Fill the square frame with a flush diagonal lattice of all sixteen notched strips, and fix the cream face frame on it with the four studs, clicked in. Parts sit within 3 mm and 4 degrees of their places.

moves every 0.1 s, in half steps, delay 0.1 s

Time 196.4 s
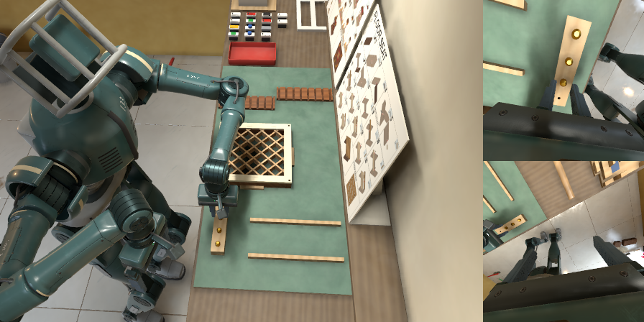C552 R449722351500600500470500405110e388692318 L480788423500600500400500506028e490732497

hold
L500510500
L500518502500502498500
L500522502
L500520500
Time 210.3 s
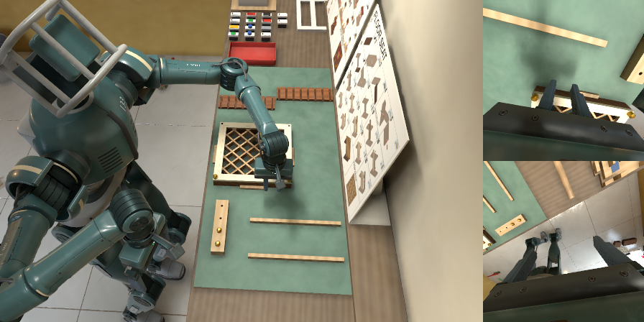C552 R449722351500600500470500405110e388692318 L518786443501600500400501506029e490728512

L420502436
L420502436
L420500436
L420500438
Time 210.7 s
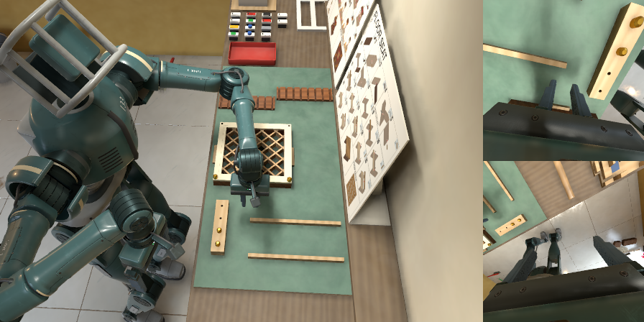C552 R449722351500600500470500405110e388692318 L503787431500600500400500506029e491730503

L423502441
L436502450
L448502459
L464500470
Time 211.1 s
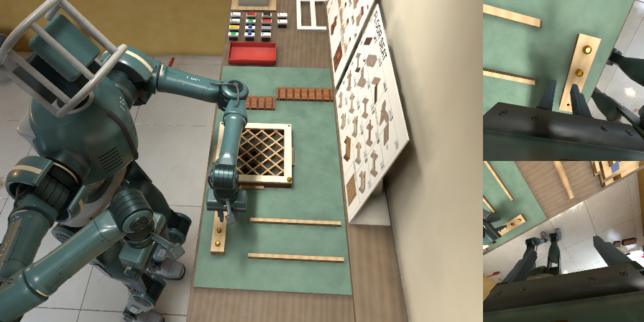C552 R449722351500600500470500405110e388692318 L485787416500600500400500506029e490732491

L477500481
L489502490
L497506497
L500506500
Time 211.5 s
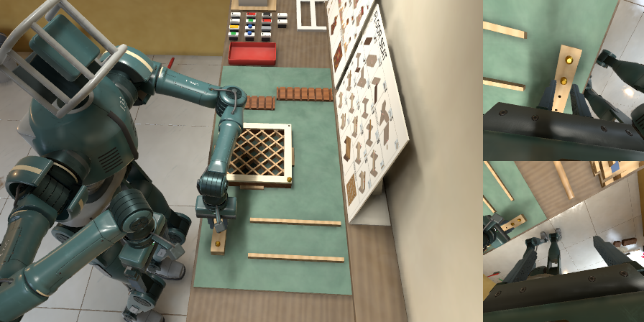C552 R449722351500600500470500405110e388692318 L479787412500600500400500506029e489732486

hold
hold
L500500500
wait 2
L500510500
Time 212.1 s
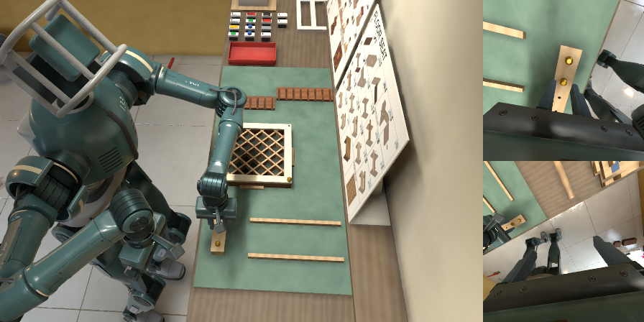C552 R449722351500600500470500405110e388692318 L479788412500600500400500506029e489733486

L500520500502500500500
L500522498
L500520498
L500512500
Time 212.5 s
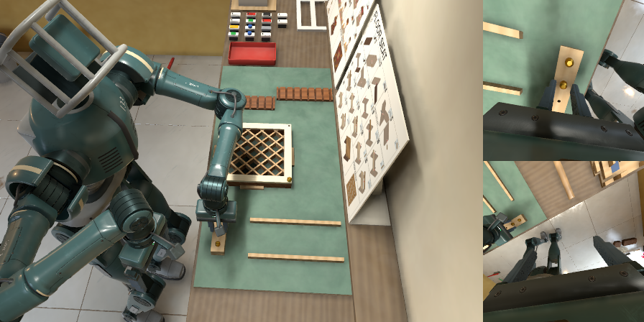C552 R449722351500600500470500405110e388692318 L479792411500600501400500506029e488734486

hold
hold
L500500500500498500472
hold
L500500500500500500500
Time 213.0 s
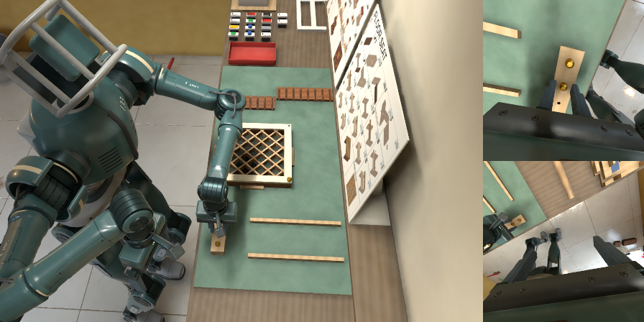C552 R449722351500600500470500405110e388692318 L479793412500600501400500506028e488735486

hold
hold
hold
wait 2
L500488500
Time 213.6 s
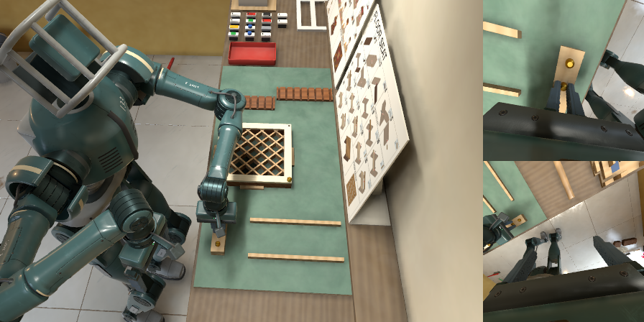C552 R449722351500600500470500405110e388692318 L479793412500600501400500506013e488735486

L500474502
L506454509
L514444523
L532462554
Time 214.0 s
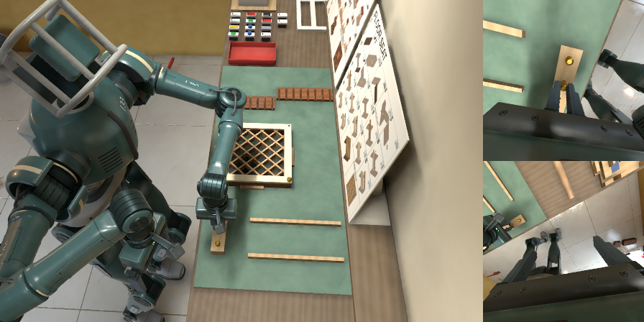C552 R449722351500600500470500405110e388692318 L479789412500600501400500506013e489732486

L548486583
L555498595
L556500597
L556502597
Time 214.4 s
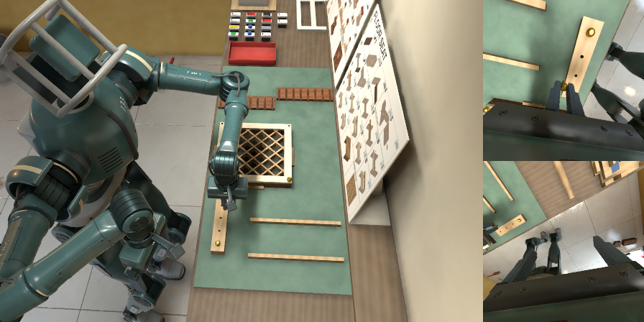C552 R449722351500600500470500405110e388692318 L487782425500600500400500506013e491729502

L553502596
L553500596
L554500598
L556500597
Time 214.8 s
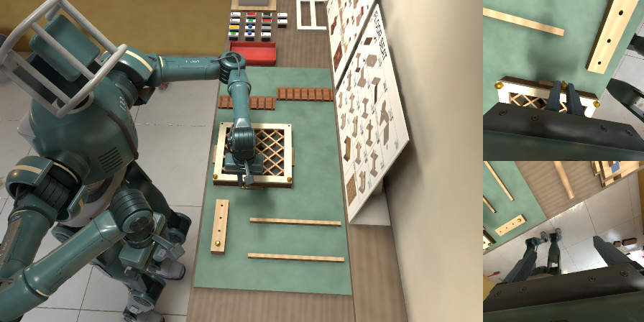C552 R449722351500600500470500405110e388692318 L500782449500600500400500506013e488727522

L555500595e473482571
L555500595
L556500597
L555500595500500502500
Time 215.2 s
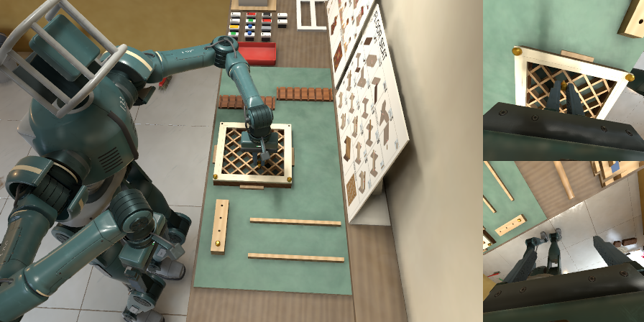C552 R449722351500600500470500405110e388692318 L512782470500600501400500506013e482724538

L556500597
L556500597
L553500594
L553500594
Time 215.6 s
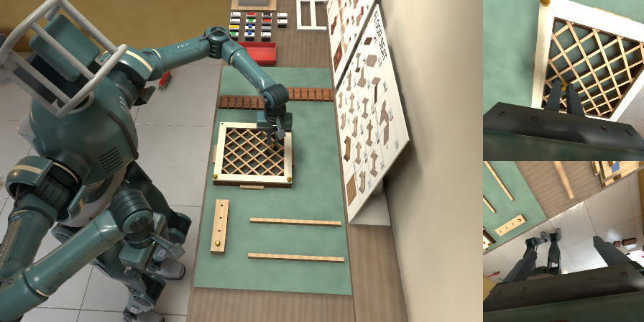C552 R449722351500600500470500405110e388692318 L524782491500600501400500506013e476723548

L552500592
L544500577
L537502563
L525506541
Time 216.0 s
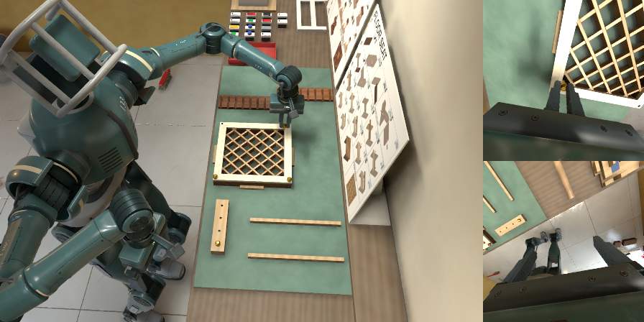C552 R449722352500600500470500405110e388692318 L535782510500600501400500506013e473722552

L515508525
L507508511
L503508503
hold
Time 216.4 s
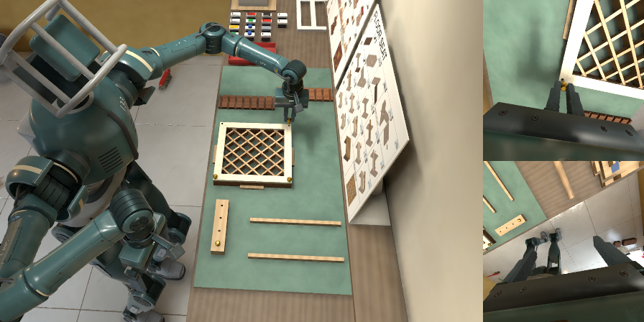C552 R449722351500600500470500405110e388692318 L538784516500600501400500506013e473722552

L500502498
hold
hold
L500500500498500500500
hold
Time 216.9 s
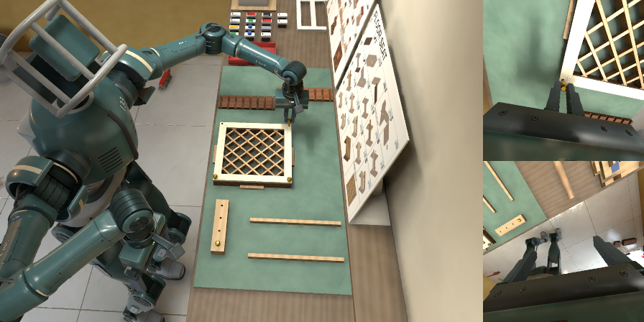C552 R449722351500600500470500405110e388692318 L538784516500600501400500506013e473723552

hold
hold
L500502500
L500504502
L502508501
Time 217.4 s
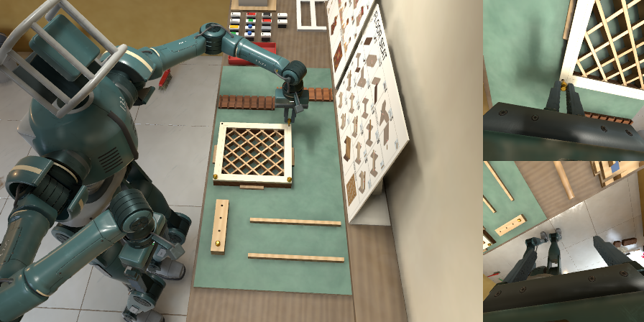C552 R449722351500600500470500405110e388692318 L538784516500600500400500506013e473723552

L502508501
L500510500
L500510500
L500508500
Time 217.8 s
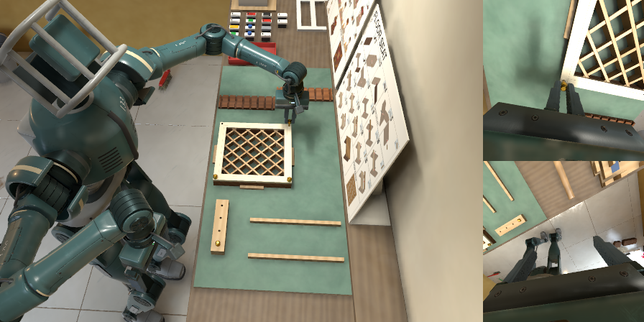C552 R449722351500600500470500405110e388692318 L539786517500600500400500506013e473723552

L500508500
L500508498
L500510498
L500510500
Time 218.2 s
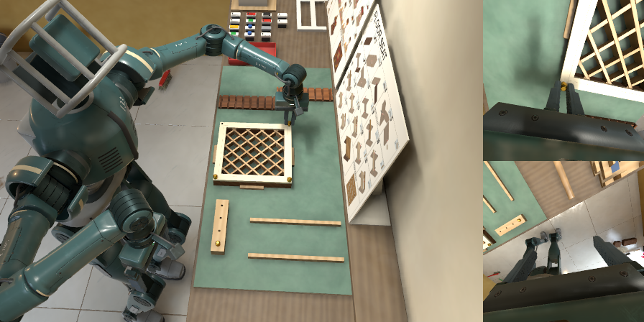C552 R449722351500600500470500405110e388692318 L539788517500600500400500506013e473724551

hold
L500502500
hold
hold
L500504500
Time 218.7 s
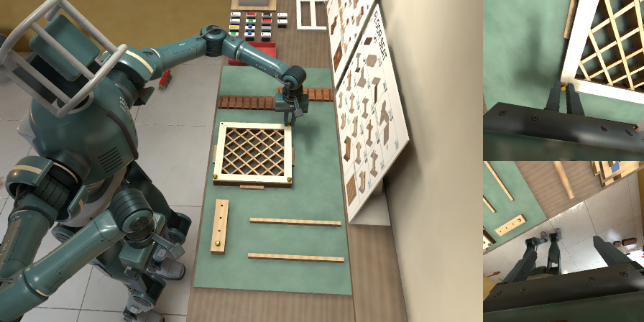C552 R449722351500600500470500405110e388692318 L539790517500600500400500506013e473724551

L498510500
L498514500
L499518502
L497524503
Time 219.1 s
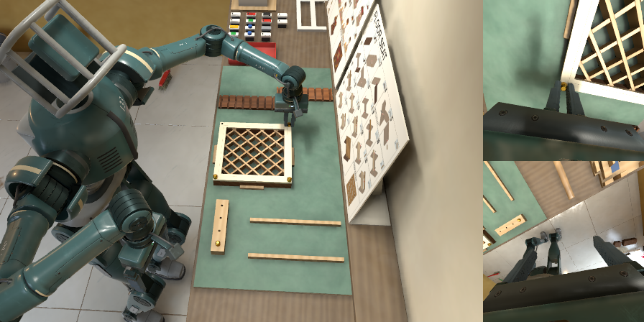C552 R449721351500600500470500405110e388692318 L539790516501600500400501506013e473724551

L497528503
hold
L497526503
hold
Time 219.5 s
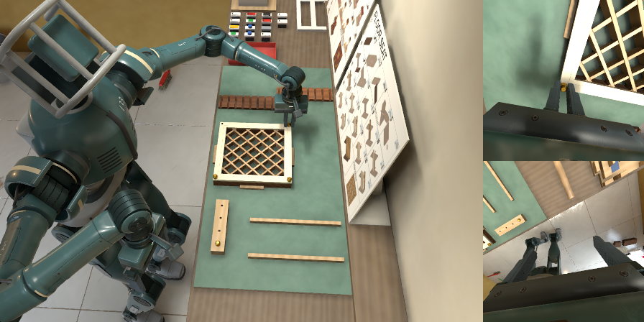C552 R449722351500600500470500405110e388692318 L539791517501600500400501506014e473725551

hold
L498512500
L500502500
L500498500
L500496500
hold
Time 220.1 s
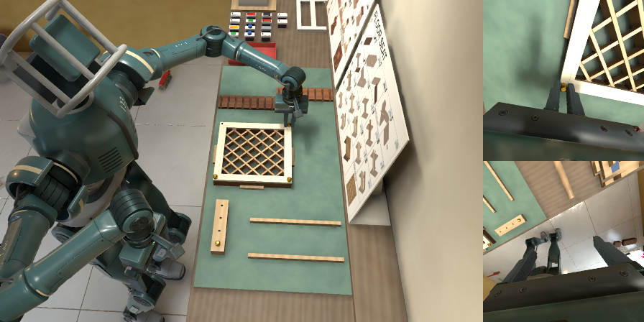C552 R449722351500600500470500405110e388692318 L539791517500600500400500506014e473725551

hold
L500498500
L500500500500500500511
hold
L500502500
hold
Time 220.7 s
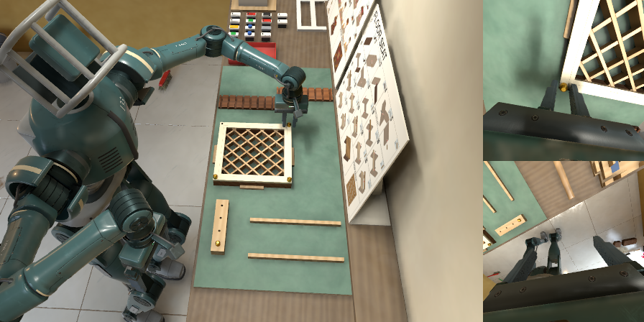C552 R449721351500600500470500405110e388692318 L539791517500600500400500506025e473725551

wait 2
L500490500500500500504
L499478496
L488472478e502484501
L477474456
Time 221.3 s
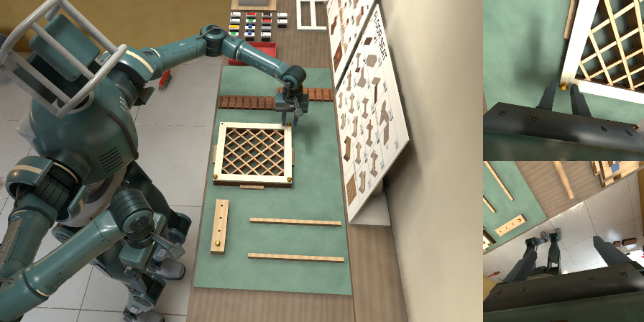C552 R449722351500600500470500405110e388692318 L539789516500600500400500506029e473724552

L464482433
L456494414
L451500405
L451502405502500500500
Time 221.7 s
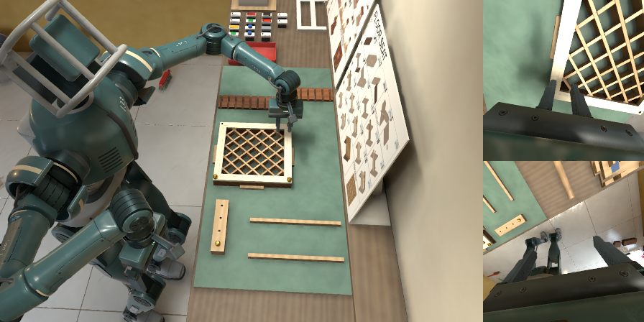C552 R449721351500600500470500405110e388692318 L531785503500600500400500506029e474723551

L451500403
L449500406
L449500406
L449502404
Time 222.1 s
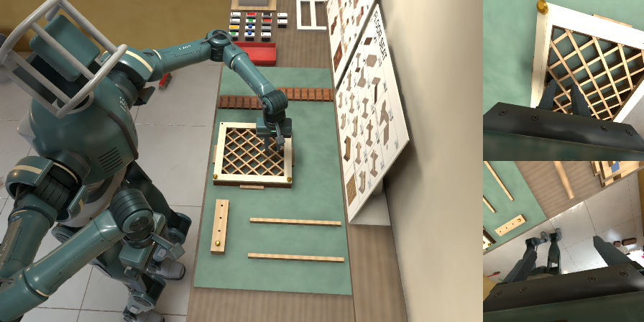C552 R449722351500600500470500405110e388692318 L521785482501600501400501506029e479725544

L451502405e530506441
L451500405e529504437
L451500405
L449500404
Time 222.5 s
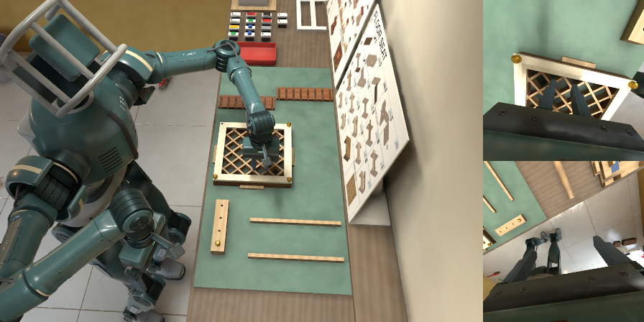C552 R449721351500600500470500405110e388691318 L510785462500600501400500506029e485726532

L449500404
L451500405
L451502405
L451500405
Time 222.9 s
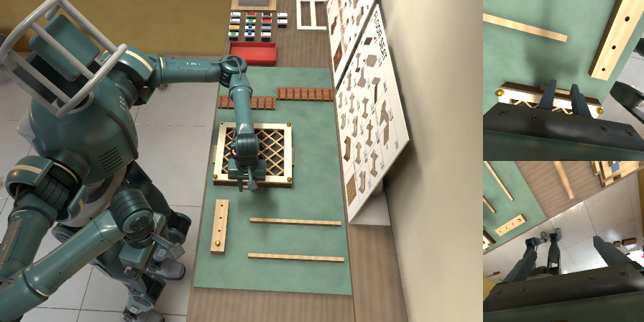C552 R449722351500600500470500405110e388691318 L499785441500600501400500506029e490729515

L449500404
L451500403
L451500405
L453500411
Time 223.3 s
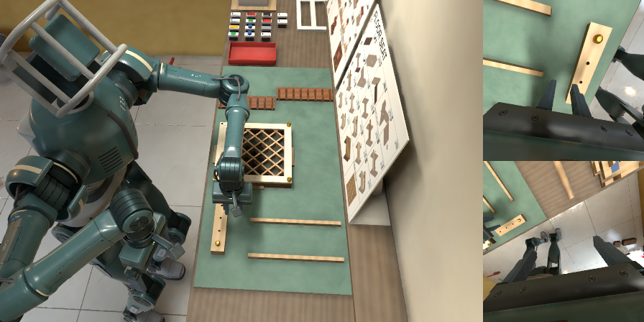C552 R449722351500600500470500405110e388691318 L489785420500600501400500506029e491730495

L460500425
L468502438
L479506458
L488510476
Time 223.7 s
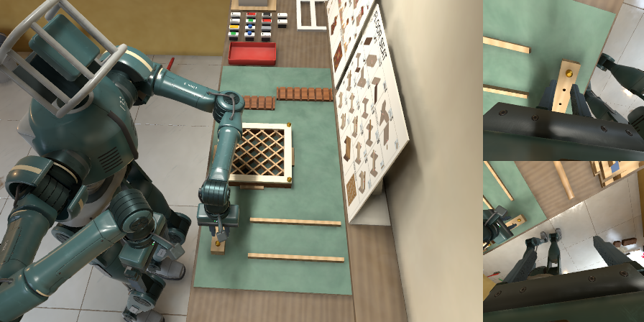C552 R449722351500600500470500405110e388691318 L480785403500600501400500506029e487731477

L496510491
L500508498
L500506500
hold
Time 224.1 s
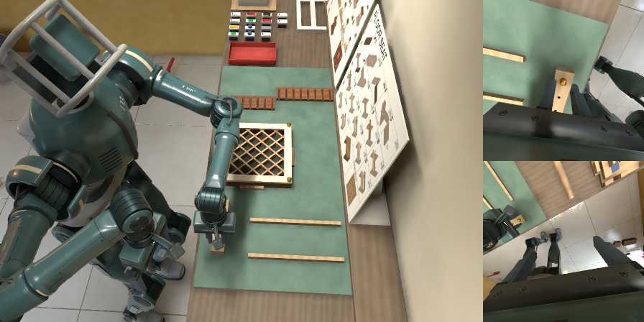C552 R449722351500600500470500405110e388691318 L478787400500600501400500506029e486732474

L500502500
hold
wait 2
L500510502
L500520502
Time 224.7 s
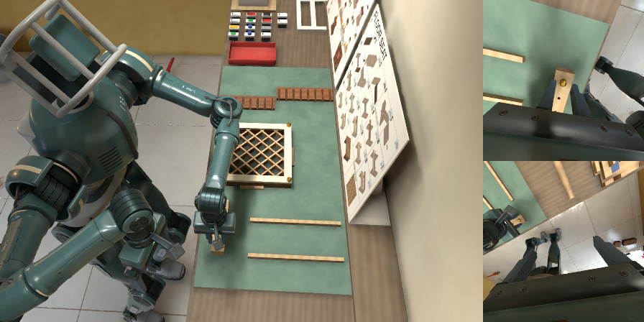C552 R449722351500600500470500405110e388692318 L478788400500600501400500506029e486732474

L500524502
L500520502498500499500
hold
hold
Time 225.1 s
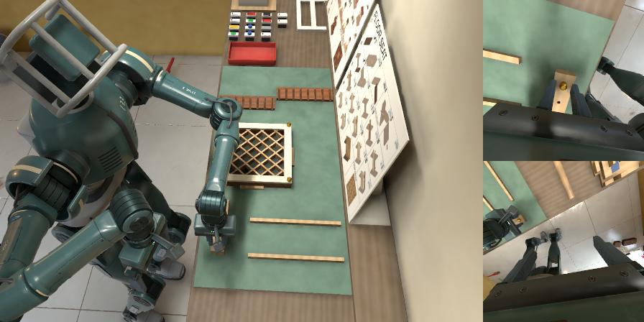C552 R449722351500600500470500405110e388692318 L478792401500600500400500506029e485734475

L500500500
L500500500500500500472
hold
hold
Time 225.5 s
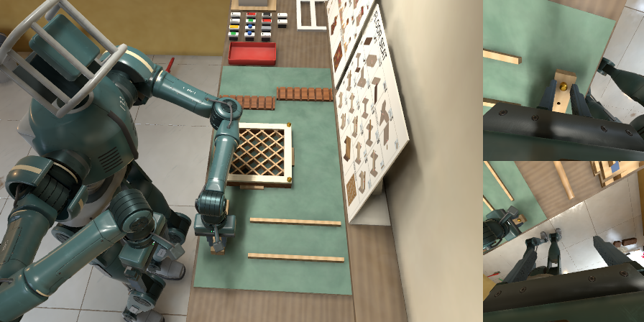C552 R449722351500600500470500405110e388692318 L479793401501600499400501506023e485734475

hold
hold
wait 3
L500490500
L500474502
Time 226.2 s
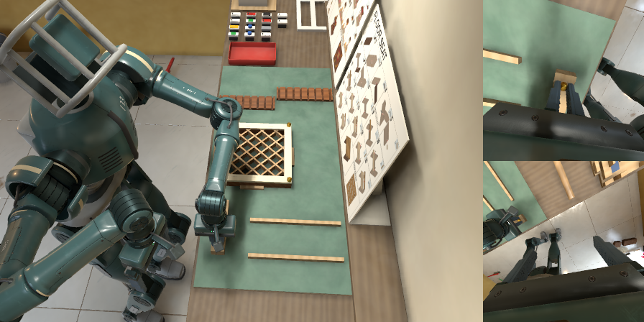C552 R449722351500600500470500405110e388692318 L479793401501600499400501506013e485734475

L502452508
L501440520
L500456556
L501482593
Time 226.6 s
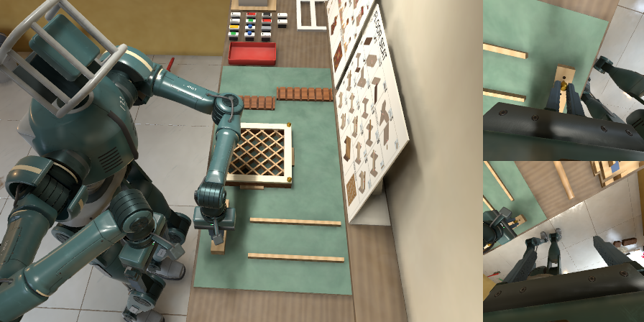C552 R449722351500600500470500405110e388692318 L479784403501600499400501506013e487730478

L501498611
L500500614
L500502614
L501502611
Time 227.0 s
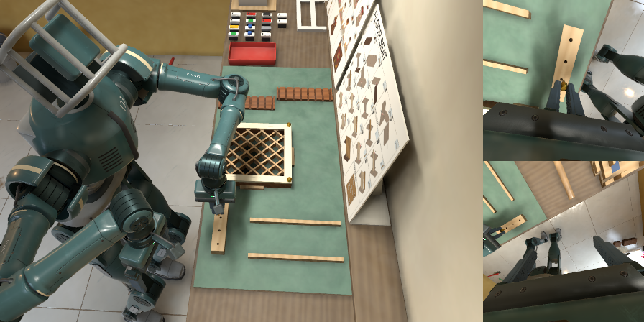C552 R449722352500600500470500405110e388692318 L479781424501600499400501506013e491729499

L502502613
L499500612
L500500614
L500502614
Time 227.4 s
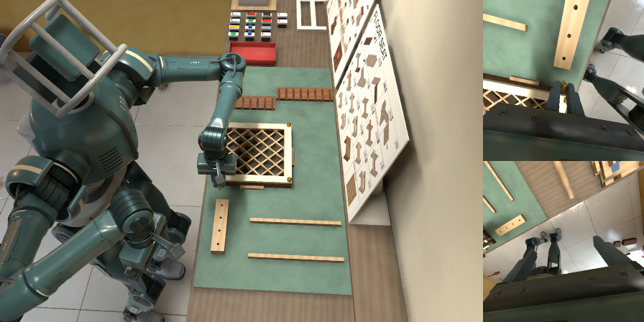C552 R449722351500600500470500405110e388692318 L479781448501600499400501506013e488728523

L500502614
L501500611
L501500611
L499502610
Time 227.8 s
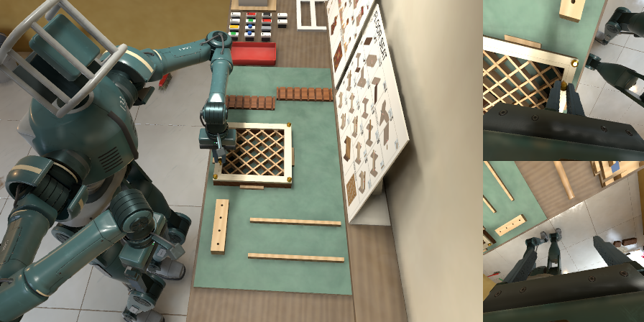C552 R449722351500600500470500405110e388692318 L479781473501600499400501506013e476725548

L499500612
L502500613
L501500609502500501500
L500500605
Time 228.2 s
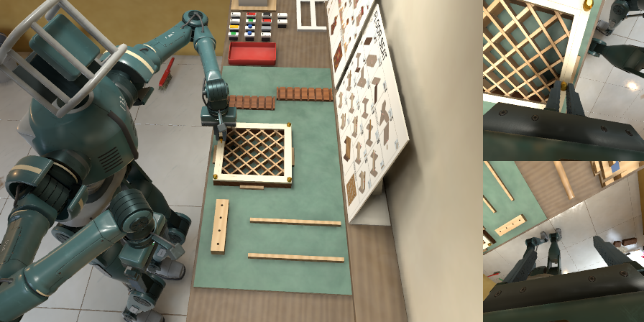C552 R449722352500600500470500405110e388692318 L479781496501600499400501506013e455719568

L500500591
L500500574
L500504549
L499510529
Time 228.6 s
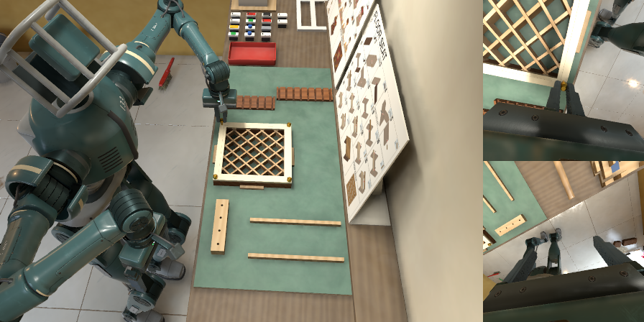C552 R449722351500600500470500405110e388692318 L479781516500600500400500506013e435712576

L500510515
L501508504500500500500
hold
L500504500
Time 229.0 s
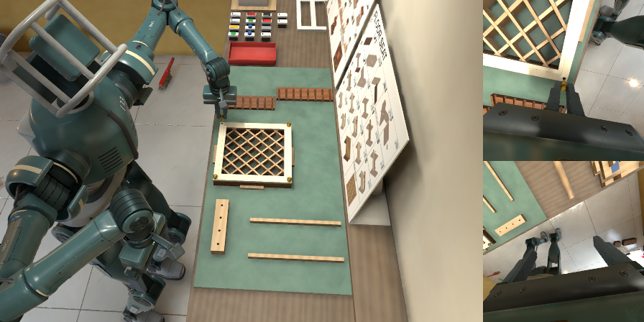C552 R449722351500600500470500405110e388692318 L479783520500600500400500506013e432710577

L500502500
hold
hold
L500502500
L500506500
